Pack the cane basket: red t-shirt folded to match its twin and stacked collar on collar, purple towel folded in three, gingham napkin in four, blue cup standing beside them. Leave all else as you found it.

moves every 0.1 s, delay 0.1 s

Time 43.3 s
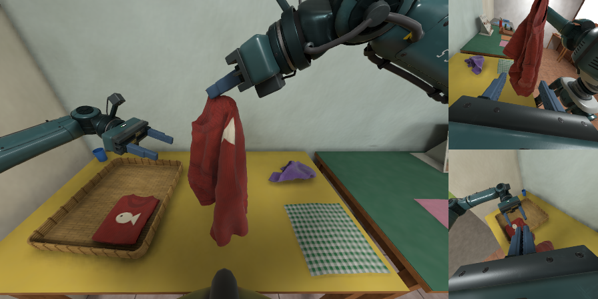C535 R491518327426552543550500587003e600519293 L459555334594525478477499403066e377546279 E500535

L527495486499505493500e508521507
L525495487498505494500e509521507
L516497492499503496500
hold
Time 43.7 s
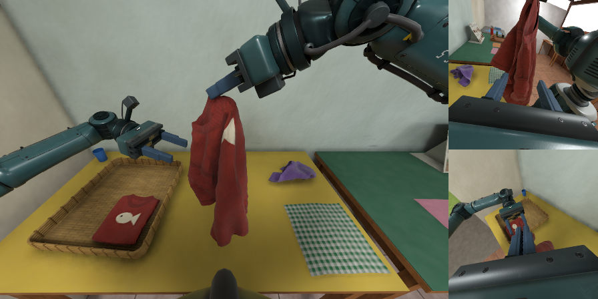C535 R491518327426552543550500587003e600518293 L469553330594518472471499404060e379552281 E500535

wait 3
L500500500
hold
hold
L510502496500501500497
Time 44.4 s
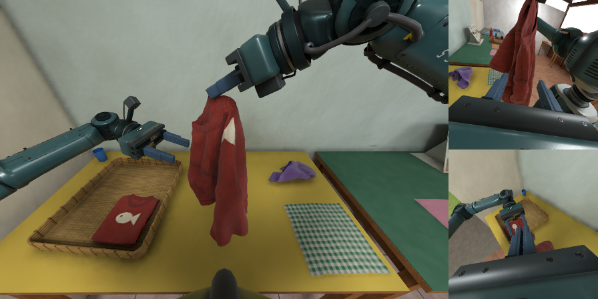C535 R491518327426552543550499587003e600519293 L469553329594517472471500404060e380554281 E500535

L520504493500501500495e507511505
L525505492e509515506
L523504493e509515505
L514502495e506510503
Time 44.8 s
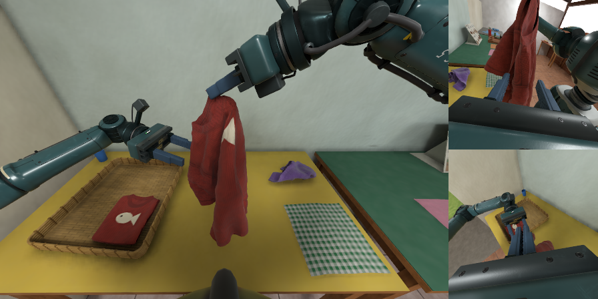C535 R491518327426552543550499587003e600519293 L476554327594517471470500405055e382557283 E500535

hold
L500500500
L500500500500500500460
L500500500500500501460
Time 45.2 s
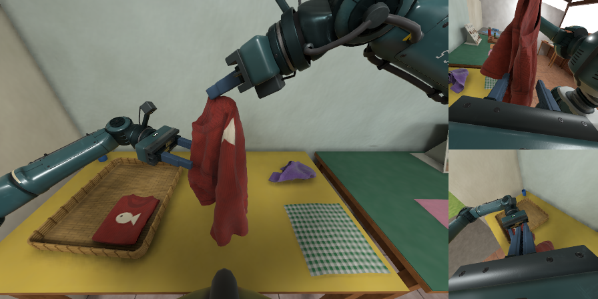C535 R491518327426552543550500587003e600519293 L480555326594517471470500404055e384560284 E500535

L500500500500500500460
L500500500500500500460
L500500500500500500463
hold
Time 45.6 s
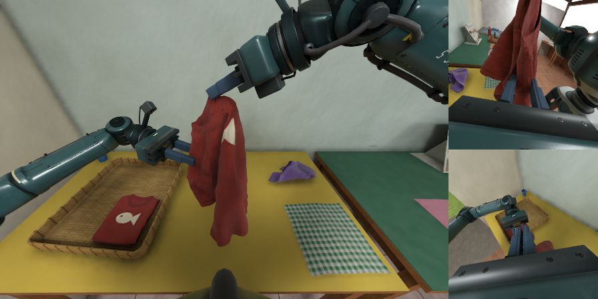C535 R491518327426552543550500587003e600519293 L480555326594518471470500404019e384560284 E500535

L500500500
hold
hold
hold
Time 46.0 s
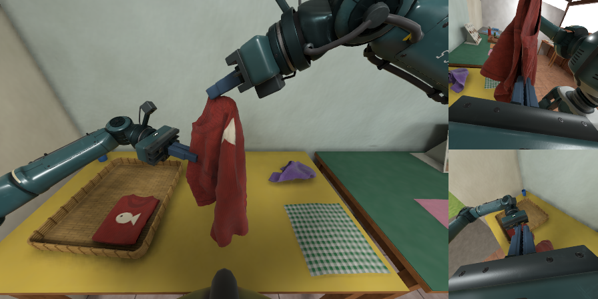C535 R491518327426552543550500587003e600519293 L480555326594518471470500405003e384560284 E500535

hold
hold
hold
hold
hold
